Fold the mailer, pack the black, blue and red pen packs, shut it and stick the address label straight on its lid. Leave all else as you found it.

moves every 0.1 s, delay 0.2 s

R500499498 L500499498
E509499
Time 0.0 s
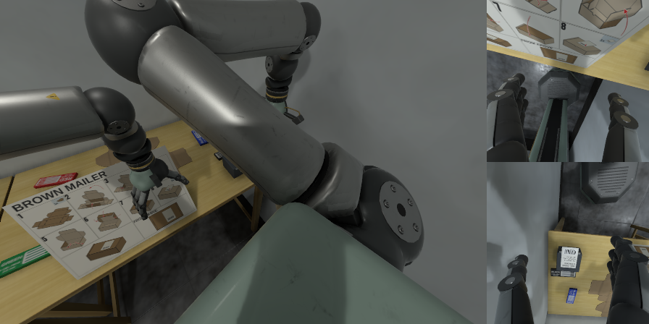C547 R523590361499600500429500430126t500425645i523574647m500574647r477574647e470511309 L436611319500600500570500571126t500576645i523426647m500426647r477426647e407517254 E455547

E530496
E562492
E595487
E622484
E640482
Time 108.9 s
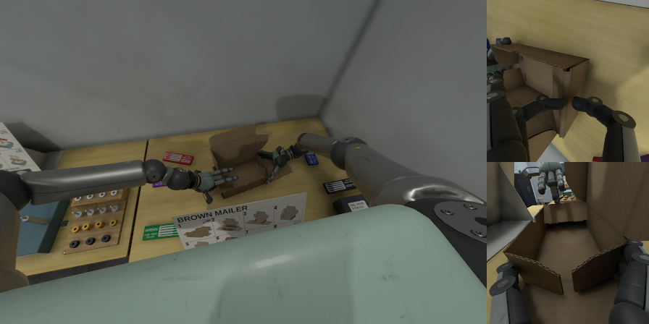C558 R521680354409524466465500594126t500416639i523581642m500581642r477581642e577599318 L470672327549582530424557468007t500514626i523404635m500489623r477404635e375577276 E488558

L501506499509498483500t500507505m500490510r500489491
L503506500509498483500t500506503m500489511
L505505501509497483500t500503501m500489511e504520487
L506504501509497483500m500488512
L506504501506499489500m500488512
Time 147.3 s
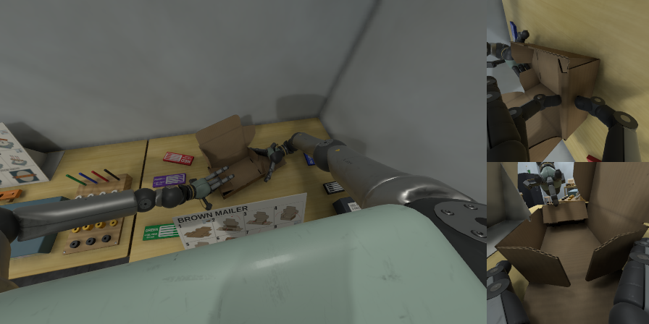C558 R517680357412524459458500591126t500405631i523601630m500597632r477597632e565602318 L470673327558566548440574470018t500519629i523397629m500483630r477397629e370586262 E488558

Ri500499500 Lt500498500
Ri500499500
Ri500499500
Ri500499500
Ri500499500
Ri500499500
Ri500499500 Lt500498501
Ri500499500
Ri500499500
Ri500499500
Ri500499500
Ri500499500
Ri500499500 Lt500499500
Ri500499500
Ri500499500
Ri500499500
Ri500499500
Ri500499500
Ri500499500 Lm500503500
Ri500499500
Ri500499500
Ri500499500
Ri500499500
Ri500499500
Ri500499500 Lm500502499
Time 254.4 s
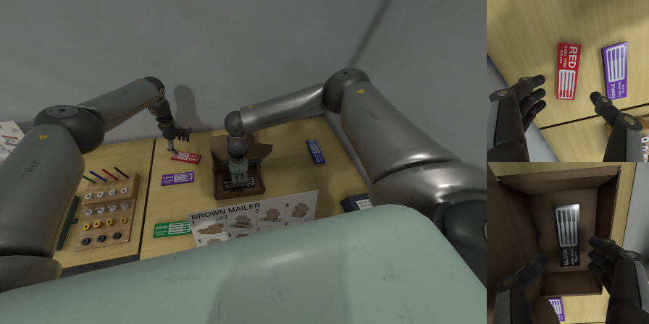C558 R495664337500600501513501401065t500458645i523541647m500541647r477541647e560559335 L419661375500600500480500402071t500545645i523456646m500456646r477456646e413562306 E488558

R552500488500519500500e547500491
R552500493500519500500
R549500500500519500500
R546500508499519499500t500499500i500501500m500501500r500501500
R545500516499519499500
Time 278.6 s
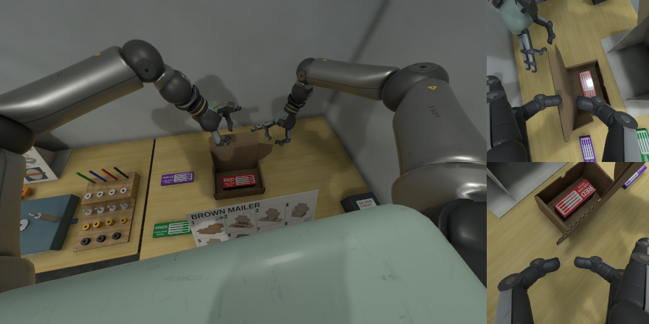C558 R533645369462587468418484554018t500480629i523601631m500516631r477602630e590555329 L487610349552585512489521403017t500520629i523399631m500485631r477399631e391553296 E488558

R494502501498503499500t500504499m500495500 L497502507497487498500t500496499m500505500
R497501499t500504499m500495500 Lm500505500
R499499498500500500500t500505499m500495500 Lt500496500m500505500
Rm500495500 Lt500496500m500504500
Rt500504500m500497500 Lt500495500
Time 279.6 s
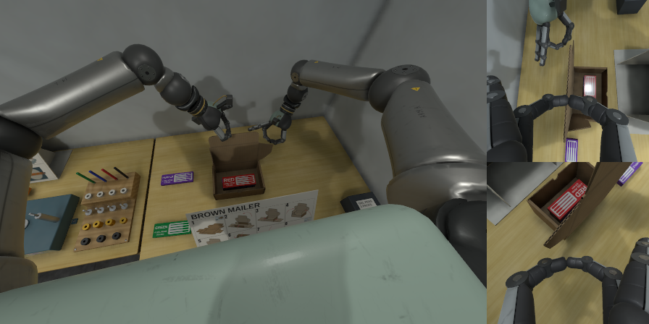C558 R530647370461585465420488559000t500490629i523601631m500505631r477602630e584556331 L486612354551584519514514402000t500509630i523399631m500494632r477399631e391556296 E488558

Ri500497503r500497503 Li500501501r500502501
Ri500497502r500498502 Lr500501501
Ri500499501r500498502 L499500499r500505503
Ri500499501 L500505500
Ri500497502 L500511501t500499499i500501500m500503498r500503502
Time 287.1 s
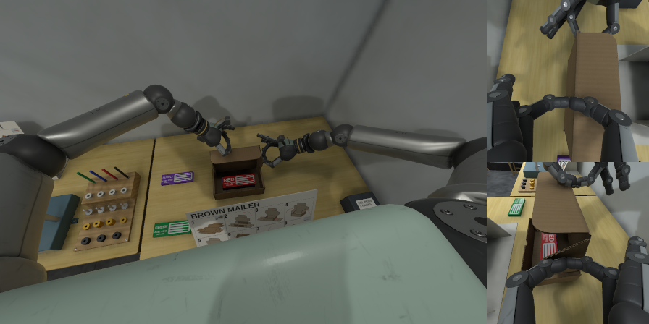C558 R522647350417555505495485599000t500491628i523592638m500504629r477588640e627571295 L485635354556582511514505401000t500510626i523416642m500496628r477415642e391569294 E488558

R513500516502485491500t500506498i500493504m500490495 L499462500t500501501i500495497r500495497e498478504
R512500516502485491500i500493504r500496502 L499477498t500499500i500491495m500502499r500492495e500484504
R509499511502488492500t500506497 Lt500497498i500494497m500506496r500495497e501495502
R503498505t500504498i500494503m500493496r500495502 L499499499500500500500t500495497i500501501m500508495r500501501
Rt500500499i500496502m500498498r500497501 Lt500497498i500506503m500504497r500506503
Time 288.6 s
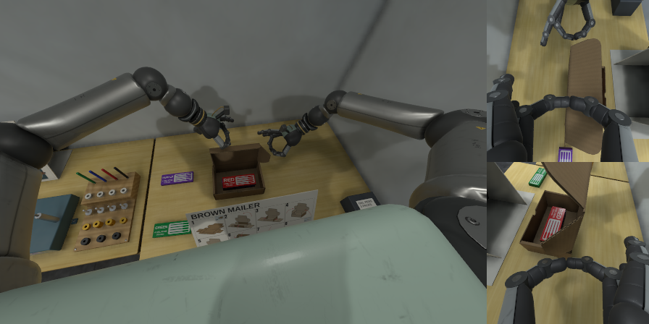C558 R531647358429569483464486592000t500490628i523589639m500505630r477590639e616567309 L485624354556582512514505401000t500510627i523414641m500497628r477415642e390562295 E488558

R502499497504494503500 L488494504504507498500i500495497r500496497
R504498495507488505500 L479491508507512496500i500494497r500495497
R505498494509486506500t500499500i500503498m500500499r500503498 L475491507509515495500i500492496m500499500r500493495
R505498494510485506500i500508494m500503500r500508494 L474495504509516494500t500502500i500489492m500495501r500489492
R506498494510485507500t500497501i500511491m500507501r500511491 L476501499509516495500t500503500i500490492m500493501r500487491
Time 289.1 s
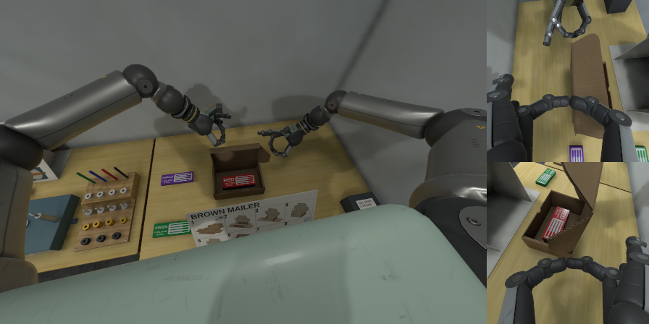C558 R532647357428567479454477586000t500490628i523591638m500505630r477591639e616567309 L479621356560579511502512401000t500511628i523412640m500495630r477413640e387562293 E488558

R506497494509486507500t500498501m500505501r500509492 L478506494509516495500t500502501i500492493r500491494
R506498494509486506500t500497501m500505501 L479510490509516495500i500493494r500494495
R506498494509485506500m500502500 L480512488509515495500t500501500m500498500
R505497494510485506500t500498500m500502500 L480515486509515495500t500501500r500498498
R505498494510486506500r500501500 L480516485509515495500m500499500r500496496
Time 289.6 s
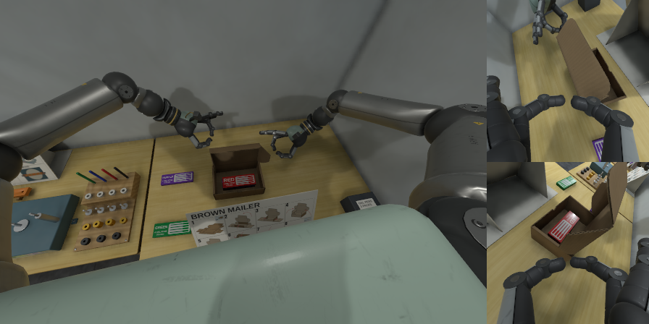C558 R535646354427562471437457565006t500487629i523602629m500511631r477602629e615565311 L467624354570572504474530408007t500514629i523399630m500488631r477400631e380562287 E488558

R505498494509486506500r500500501 L480516485509515495500r500496496
R506498494509486506500t500499500m500501499r500500501 L481516484509516495500m500499500
R506497494509486506500t500498500m500502499 L481518484509516495500r500496496
R505498494508486506500 L482518484509516495500t500501500r500496496
R503498496505491504500m500501500r500501499 L481517484509516495500
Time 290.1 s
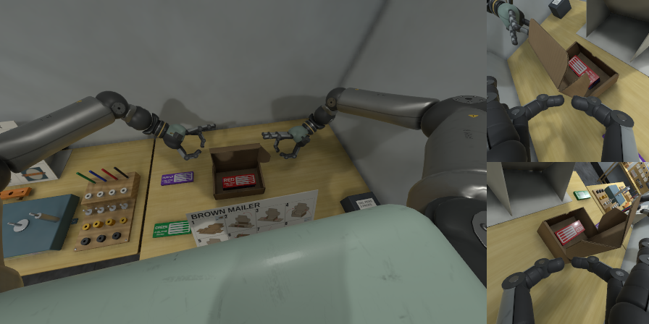C558 R539645351429560462429439537009t500486629i523602629m500513630r477603629e612563314 L457633346576565494453548425009t500514629i523398629m500487631r477401632e376564281 E488558

R501499498502497501500 L481516485509515495500m500499500
L481517484509515495500t500501500e504494506
L483516485509515496500e507494507
L490509491506509498500
L497503496502503499500
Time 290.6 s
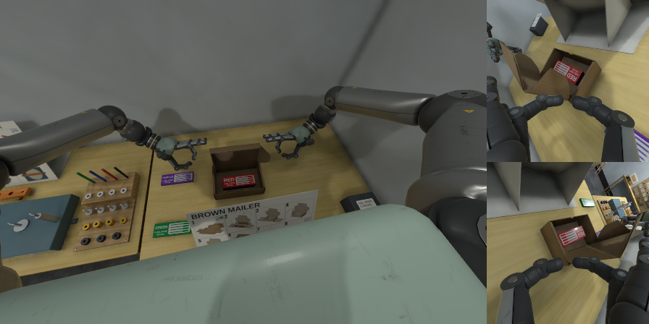C558 R540645350431559459429434525012t500484629i523602629m500514630r477601631e610561316 L446643338578560482440563451011t500515629i523398629m500486631r477401632e376564281 E488558

hold
hold
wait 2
L501499499
hold
L501499498
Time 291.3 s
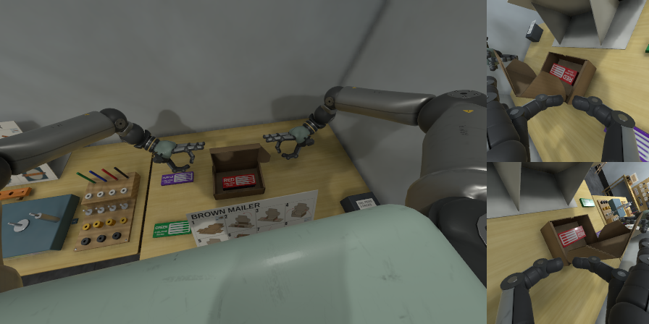C558 R540645350431559459429434525012t500484629i523602629m500514630r477601631e610561316 L445644337578559480439566456012t500515629i523398629m500486631r477401632e376564282 E488558

hold
hold
hold
L512500500
L525500501499500500500
L529502500498501500500
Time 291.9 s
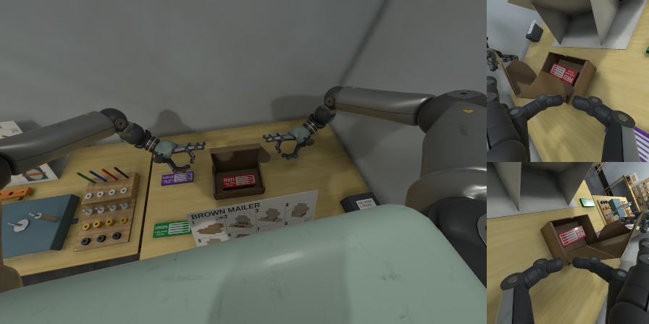C558 R540645350431559459429434525012t500484629i523602629m500514630r477601631e610561316 L445644337578559480439566456012t500515629i523398629m500486631r477401632e376564282 E488558

R500499499 L527504499498500500500
L520507498498500500500
R498499498 L513508496497500499500
R492503496499500500500 L508509495497500499500
R487508495498500500500 L505510494498500499500r500498498
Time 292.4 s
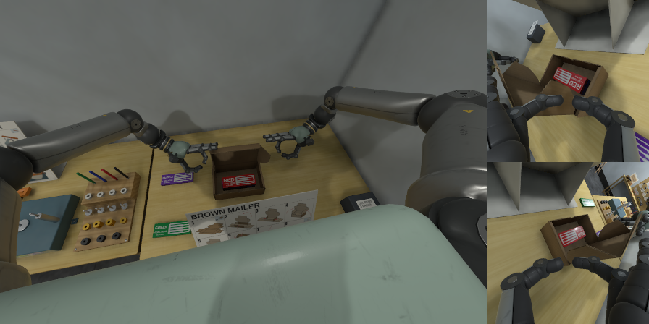C558 R540645350431559459429434525012t500484629i523602629m500514630r477601631e610561316 L457646337578559478439565455012t500515629i523398629m500486631r477401632e381568286 E488558

R484509494497500499500 L502507495r500497498
R484508494e491505506 Li500501502r500496496
R485506493498500500500e492504505 Lr500497497
R487503493498501500500
R486501493498501500500 Li500501500
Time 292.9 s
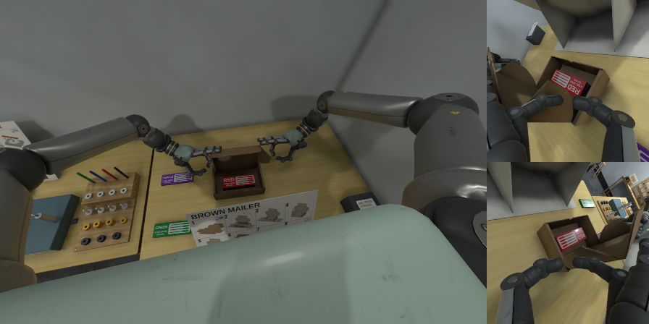C558 R534649348431558456428436527012t500484629i523602629m500514630r477601631e607564318 L461650335579557476440564452012t500515628i523395627m500486631r477399631e383571287 E488558

R486501494 Li500501500
R487502494 Li500501501
R487502494 Li500499499
R488502494m500501501 Li500498498
R489501494501500500500 Li500497497
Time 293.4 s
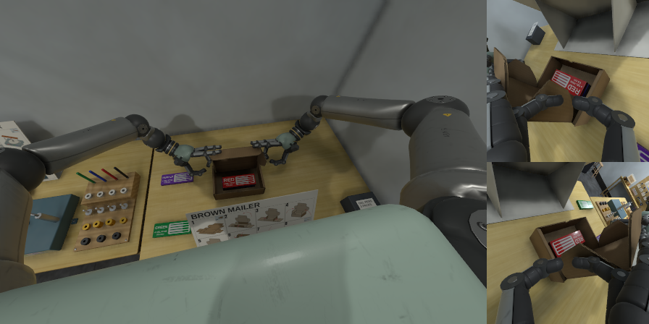C558 R527650346431557455429436529012t500484629i523602629m500513630r477601631e606566318 L461650335579557476440564452012t500515628i523399630m500486631r477398629e383571287 E488558

R493500497
Rm500501501
hold
Li500497497
R499500497501499499500m500502501 L500500498501500501500
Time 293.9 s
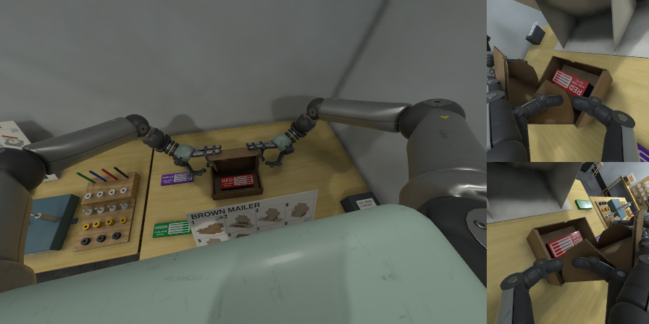C558 R523651344431557456429436529011t500484629i523602629m500513630r477601631e606568318 L461650335579557476440564452011t500515628i523398630m500486631r477398629e383571287 E488558

R499504493506500500500 L501504494506500501500i500497497
R499507488512500501500 L501507490512500502500i500499498
R499508485515500502500 L500509487515501503500i500499498
R497508486516500502500i500498502m500502501 L500509488517501502500i500500499
R495510488516501502500i500499501 L501510489517500502500i500498497e486503483
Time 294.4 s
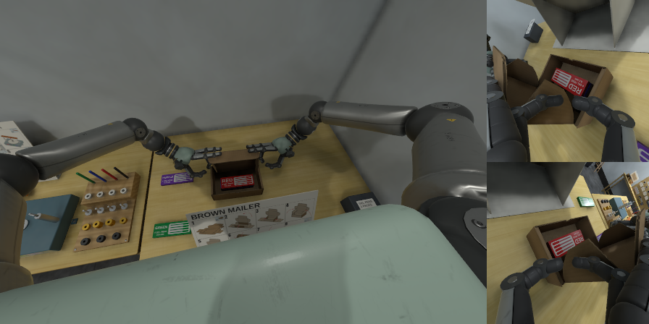C558 R523653342430560461429433523012t500484629i523603628m500514630r477601631e610568314 L461652333578560481439567458011t500515628i523397629m500486631r477398629e379572282 E488558

R494509491514500502500i500499501 L501510491515500502500i500498497e489502485
R495505495508500501500 L501506495509500502500i500498496
R497502498503500500500 Li500497496
R499500499501500500500i500501500 L500501499i500496495
Ri500500501 Li500496494
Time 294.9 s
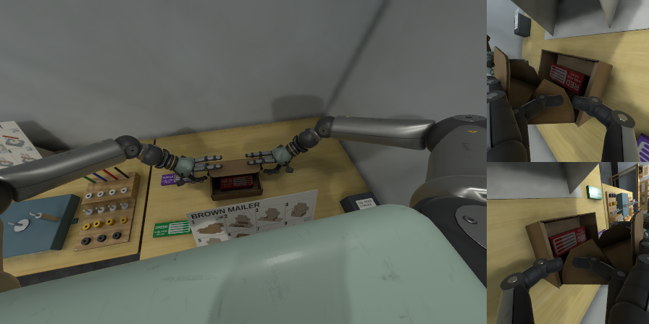C558 R521658338428566477432427506012t500484629i523602629m500513630r477601631e617569308 L461657330576565497436573477011t500515628i523398630m500486630r477398629e372573274 E488558

Ri500499501 Li500495493
Ri500499500 Li500495493
Ri500499501 L501499499500500500500i500496494
Rm500502502 Li500495493
Li500495493
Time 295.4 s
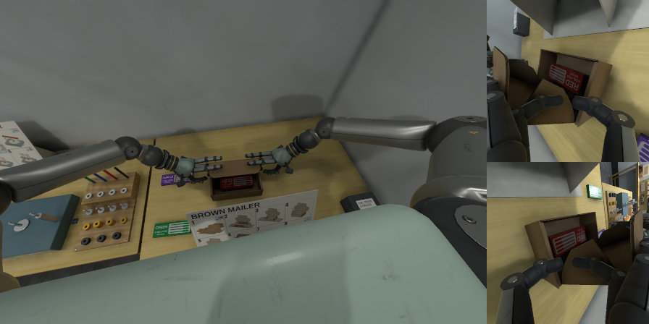C558 R521658338428566478432427505012t500484629i523603629m500514630r477601631e618569307 L461657329575566497436573477011t500515628i523396628m500486631r477398629e372573273 E488558

R499501498502500500500i500498502 L500501498502500501500i500494492
R499507494508500501500i500498501 L499507495509500501500i500498497
R499513490515500502500i500497503 L498512491515500502500i500501501m500499500
R500516489518501502500m500502500 L497514490518500502500i500501501
R501515491519501502500 L497515491518500502500
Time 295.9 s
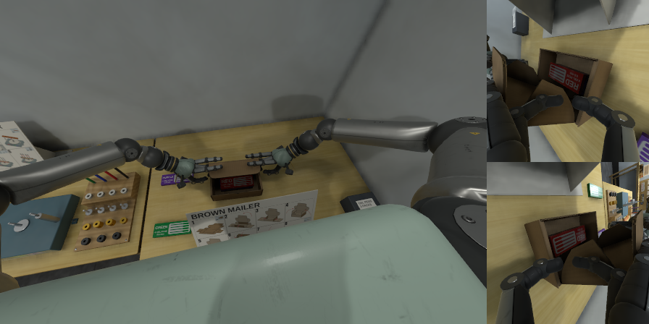C558 R521659337427566481433426501012t500484629i523604628m500514632r477601631e619570305 L461659329575566501435574481011t500515628i523394625m500486631r477398629e370574271 E488558

R501515493519501502500 L498515493518500502500i500500499
R501514495517501502500i500498501 L498513495517500502500i500499499m500501500
R500508497510500501500 L498508498511500502500i500499499
L499502499
R500500500501500500500i500499501 Li500499499
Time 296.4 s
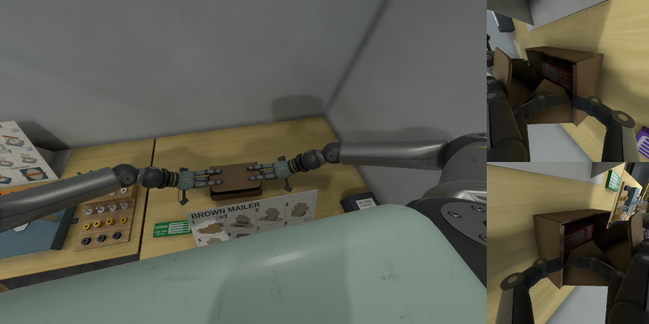C558 R521668334425566503435427477012t500484629i523604628m500514631r477601631e624573298 L460667326572565522432573506012t500515628i523398629m500486630r477398629e366579261 E488558

R500500500
Rm500503500 Lm500499500
R501498500i500501499 L499499499
R505493500499500498500i500501498 L496500497501500500500
R510488500498501497500i500499500 L494501496503500500500
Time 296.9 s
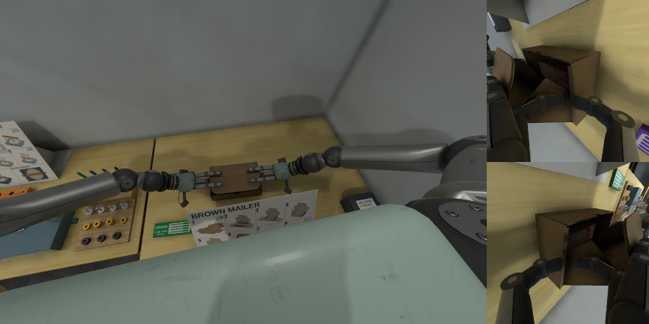C558 R522668334425565505436428475012t500484629i523602630m500514631r477601631e625573297 L460667326572565525431572508011t500515628i523398630m500487630r477398629e366579260 E488558

R511486500498501497500i500501499m500502501 L495501496
R511485504498500495500i500502498m500501501 Li500501501
R507481520500496491500i500502498m500499500e495486513
R502479537503493487500i500504496m500498500e485487526
R490485544505492485500i500503498e473493537
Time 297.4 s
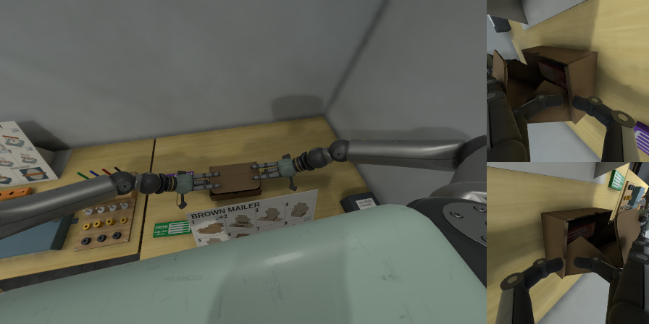C558 R526663335428570504432431478014t500484629i523599632m500516631r477601631e627569295 L458668325572565526431572510012t500515628i523398630m500486630r477397629e365579258 E488558

R479495542505492485500e461497545
R471504537505491485500i500504496e451500548 Li500501500
R465510534506491485500i500502498e443501547
R462514532506492485500e436503543 Li500502501
R462515531505493486500e431501538 Li500503502
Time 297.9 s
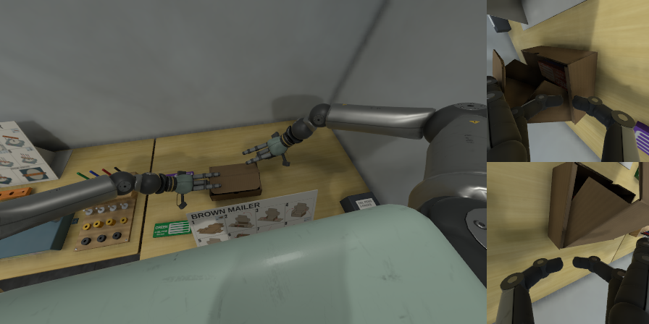C558 R520658356448585501421452463013t500484629i523601630m500514631r477601631e612565314 L458668325572565526431572510012t500515628i523397629m500486630r477397629e365579257 E488558

R462516530505493486500 Li500503501
R463516529505493487500 Li500501500
R464518521504494489500 Li500499498
R466521513504495492500 Li500496495
R471522501503497495500 Li500495494
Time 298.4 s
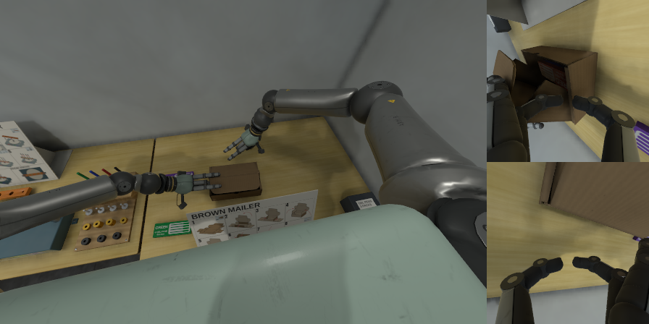C558 R501667374471596502418477448013t500484629i523602629m500514631r477601631e575566332 L458668324572565526431572510012t500515628i523403634m500486630r477397629e365579257 E488558

R478521491 Li500498496
R489514486 Li500497496
R498508486 L501499500501500501500i500496494
R502502492 L498498503506498505500i500497494
L495497507511497509500i500496494
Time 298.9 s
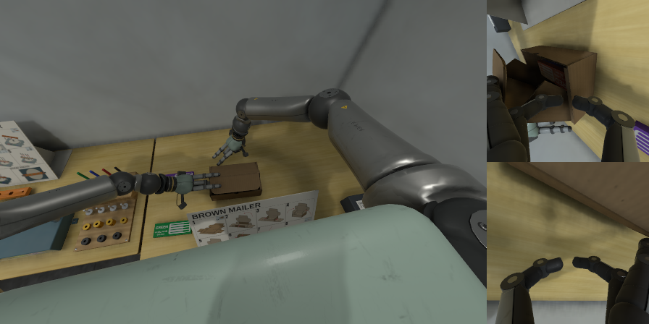C558 R487678374480598504419486443013t500484629i523602629m500514631r477601631e555572333 L458668324572565526431572510012t500515628i523399630m500486630r477397629e366579257 E488558

R502501496500499500500 L494497508513497510500i500493492e497497497
L494497508514496510500i500490491e498498497
L494498509514495510500
L494499510514496509500
L495501511513496508500i500493493
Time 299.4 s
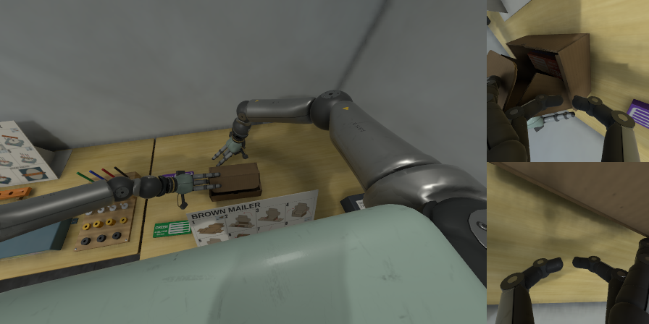C558 R487678373479598505418485444013t500484629i523603629m500514631r477601631e556572333 L456666328563567539423561519012t500515628i523402632m500486630r477397629e364577255 E488558

Ri500501499 L497503510511496506500i500494494
L498503506507497504500i500495495
Li500498498
hold
Li500499499
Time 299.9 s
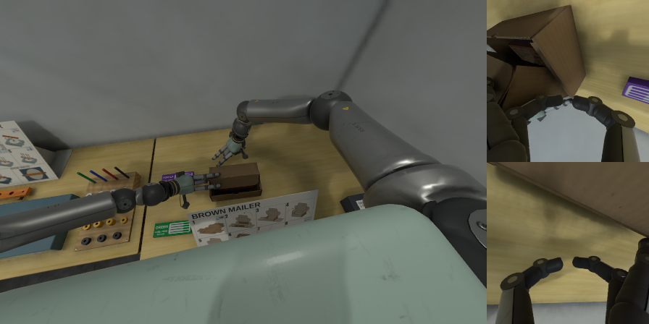C558 R487679373479598505418485444013t500484629i523602629m500514631r477601631e556573333 L453667333552563557415546526012t500515628i523395626m500486630r477397629e364580252 E488558

L501501501502498501500
R501500496 L500504499507498502500
L499507496511497503500i500501501
L498509492511496505500i500502502
L498509489509495506500i500503503
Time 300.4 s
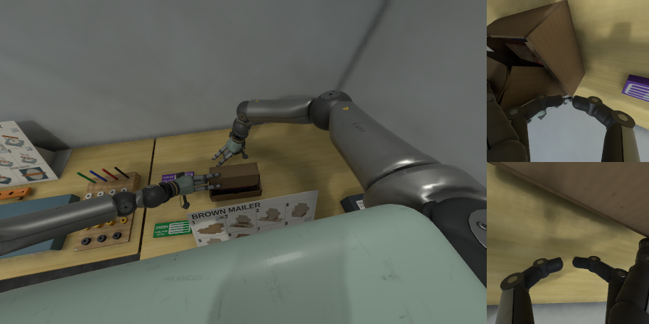C558 R487679373479598505418485444013t500484629i523602629m500514631r477601631e556573333 L453667332551561561415544528012t500515628i523392624m500486630r477397629e364582251 E488558

L498508488505495505500i500504504
L498506488502496504500i500505505
Li500506506
L500502496500499501500i500507507
L501500499i500505505
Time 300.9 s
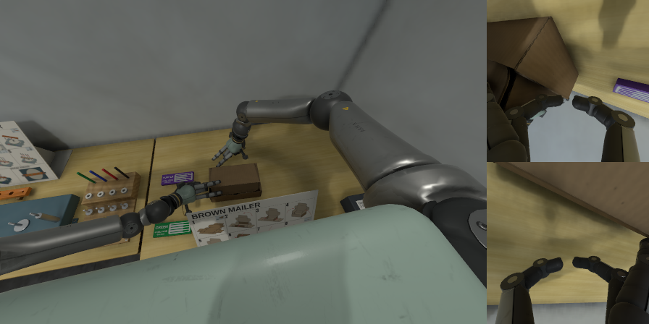C558 R487679373479598505419485444013t500484629i523603629m500514631r477601631e556573333 L451671328542556571410534527012t500515628i523392624m500486630r477398629e365588246 E488558

Li500507506
R502496500 L500500499499500501500i500508507
R504484503 L500501495494499501500i500508507
R505471506 L499503490489498501500i500506506
R506465508 L499504488486498501500i500506506
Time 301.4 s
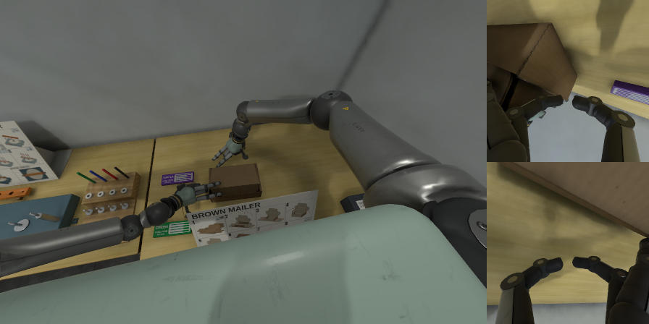C558 R487678373479598504419485444013t500484629i523603629m500514631r477601631e556572333 L451672327541558571409533526012t500515628i523394625m500486630r477398630e365588246 E488558

R511468504500502501500t500499500m500501500e513480504 L498504487486499501500i500507506r500499499
R526478494500508503500 L499504487486499502500e498488511
R541488483501514506500t500498500m500502500 L500504487485498502500
R548491479501517507500t500498500m500503500 L501504487484498503500i500501501r500501501
R549492478501518507500m500502500 L501505488484499503500i500497498
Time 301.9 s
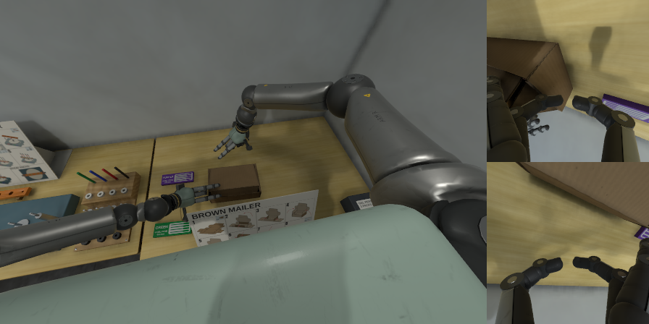C558 R494663374478597506416484448014t500483629i523603629m500515631r477601631e568563334 L450674321539573556408538514012t500515628i523401632m500486630r477396628e364583248 E488558

R546492478501517507500t500497500m500503500 L500506490486499503500i500495496r500502502
R546492478501517508500t500498500m500501500 L500507492488499503500r500503503
R545492478501517508500t500496500m500503500 L500508494491500501500i500498498
R546492478500517507500t500499500m500501499 L500509496493501500500r500505505
R546492479500517507500t500496500m500504499 L500509496494500500500i500499499
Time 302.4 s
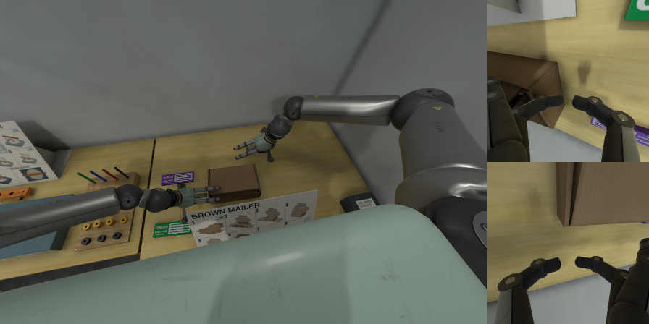C558 R519659363468593518407473476020t500481629i523603629m500518631r477601631e603564321 L449678315534587536407536500012t500515628i523398630m500486630r477395626e365580256 E488558

R545492479501517507500t500499500m500501500 L500506497495500501500i500497498
R545493478501517507500t500496500m500504500 L499495497495500500500r500506505
R546493478501517507500t500498500m500501500 L496484501493500500500i500499499
R545492478501517507500t500495500m500505500 L494483514491500499500r500502502
R544492478501517507500t500498500m500501500 L495489527489500499500r500497498
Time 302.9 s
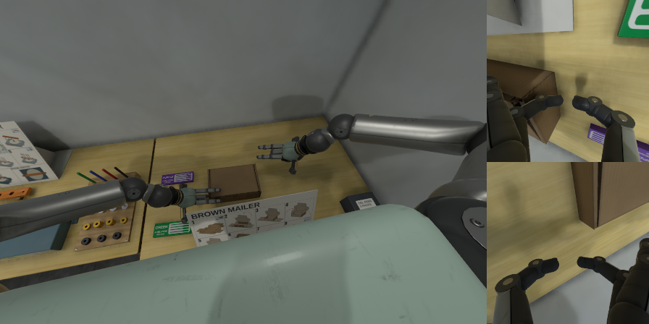C558 R543655351464588531408461507026t500478628i523603629m500521630r477601631e629561295 L449680313535590526407537497012t500515628i523398630m500486630r477398630e366580260 E488558

R546492479501518507500t500496500m500504500 L494493534487500499500e519491538
R546492479501518507500t500499501m500501500 L495494532487501499500
R545492479501517507500t500496501m500504500e510481445 L497496519r500499499e512495520
R545492477502517507500t500499500m500501500 L499498505498500500500
R544491477502517507500t500496500m500504500 L499499498r500498498
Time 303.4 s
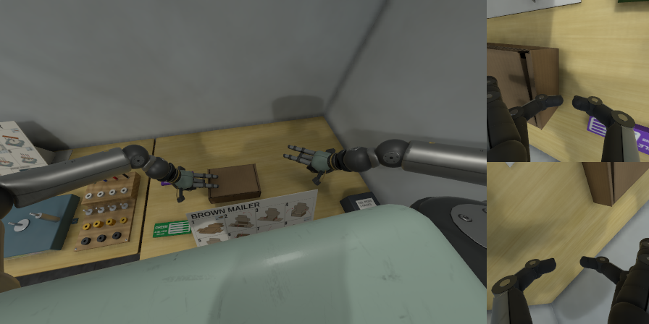C558 R568651340465583544421449535034t500473628i523603629m500525630r477601631e641551265 L446674326537593507408538489012t500515628i523398629m500486630r477399631e372575274 E488558

R544492477501517507500t500499500m500501500
R545492479501517507500t500495500m500504500e495483456
R545493479501517507500t500498500m500501500e493485457
R544493480501517507500t500496501m500504501e491488462
R544492479501517506500t500499500m500501500e489489464
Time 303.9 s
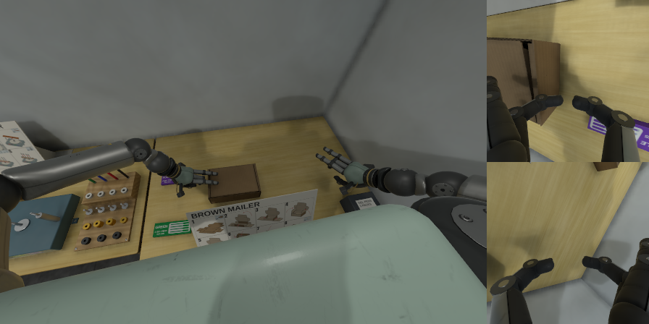C558 R593646329471577557444438555041t500470629i523603629m500529631r477601631e641540238 L446674328537593505408537489012t500515628i523398629m500486630r477399631e374574276 E488558

R543492478501517506500t500496503m500504502
R545491478501518507500t500499501m500500499
R544492478501517507500t500496503m500503503
R541492481501516506500t500495506m500506507
R523496488501509503500
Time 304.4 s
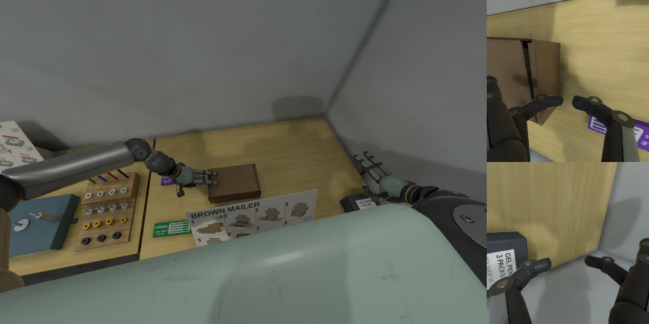C558 R618642317482573566473431568048t500466630i523603629m500532632r477601631e635534218 L446674328537593505408537489012t500515628i523398629m500486630r477399631e373574276 E488558

R506498496
R500499499500500500500
hold
hold
R499499499t500499500
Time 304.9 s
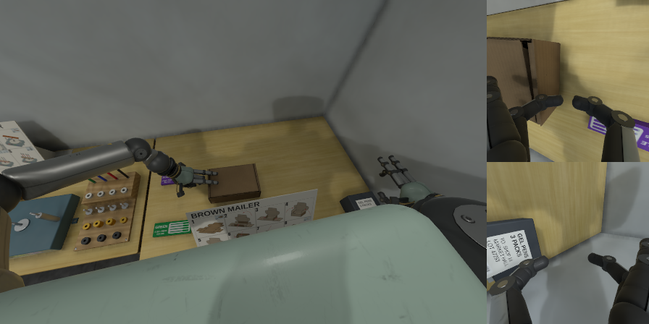C558 R629640312487571569487429570059t500461637i523603629m500538639r477601631e632532212 L446674328537593505408537489012t500515628i523398629m500486630r477399631e373574276 E488558

R499499500 L499499498
R498499502 L498499498500499500500 B500500498
R497499503 L496500498 B500500496
R496499503500499500500 L495500498 B499500495
R495499504 L495499498500499500500 B499500495
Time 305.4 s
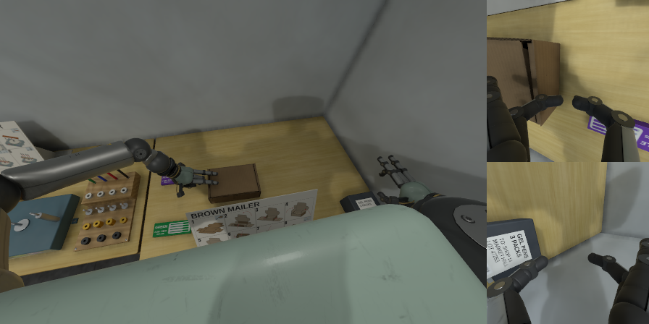C558 R629640312487571569487429570060t500460637i523603629m500538639r477601631e632532212 L446674328537593505408537488012t500515628i523398629m500486630r477399631e373574276 E488558

R494499505500498500500 L494499497500498500500 B499499494
R493499507 L493499496 B499499492
R493499508500498500500 L492500496500498500500 B499500490
R492499509501498500500 L491499496 B499500489
R490499510501498500500 L490499496500498499500 B499499489
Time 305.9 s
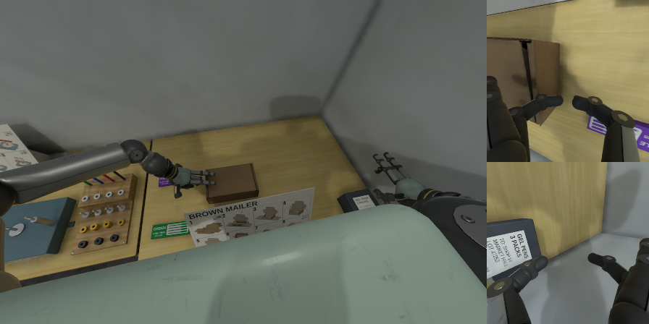C558 R626640316486571569486430570060t500460637i523603629m500538639r477601631e634533215 L443674327537593506408537486012t500515628i523398629m500486630r477399631e372574274 E488558

R489499510500498500500 L490499495500497499500 B499499488
R489499512500497500500 L489500494500497500500 B498500486
R488499512500497500500e505506511 L489500494500497500500 B498500485
R488499513500497500500e505508509 L487499493500497500500 B498499484
R486498514500496500500e505508512 L486499493501497500500 B498499483
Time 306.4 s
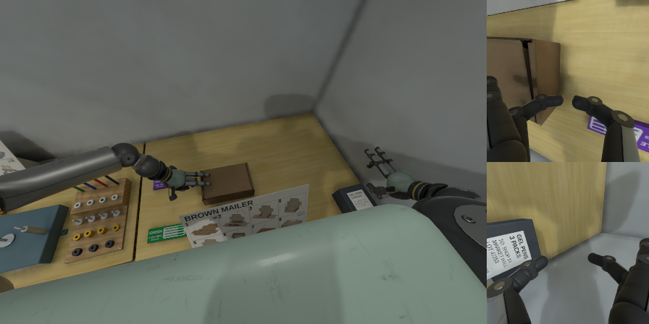C558 R621640322482571568483429569060t500460637i523603629m500538639r477601631e636535220 L438674325537593507409538482012t500515628i523398629m500486630r477399631e368573269 E488558

R486499514500496500500e505506515 L486500493500496500500 B498499482
R484499515500496500500 L486500492500496500500 B498499482
R483499516500497500500 L485499491500496500500 B498499481
R483499516500497500500 L485499491500496500500 B498500480
R482499516501496500500 L484499491500496500500 B498500479
